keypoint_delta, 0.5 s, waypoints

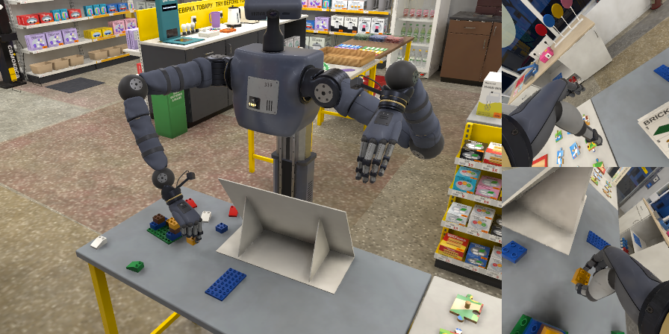R -211 849 1162, 0 100 0, 75 0 -66, 15, tips 15 25 124, 15 65 125, 6 44 64, -10 41 57, -21 41 52. L 276 464 907, 0 100 0, 56 0 83, 96, tips 15 12 123, 21 -106 124, 4 -106 125, -13 -107 122, -28 -104 102. Base. Camera 907, -1 45 89, 100 2 0

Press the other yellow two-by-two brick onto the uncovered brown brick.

R489476506515499500488500514t502520495i504480494m500501498r500502498l500500500 B500500500
